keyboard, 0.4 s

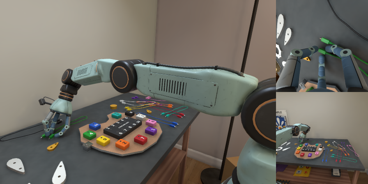R -355 364 609, -24 86 -45, 39 51 76, 24, tips 0 -20 146, 17 9 146, -17 9 146. Base. Camera 1143, 1 27 96, 100 -3 0

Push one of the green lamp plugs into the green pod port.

> f1 x4 thumb 0 5 0 index -4 -1 0 middle 3 -2 0
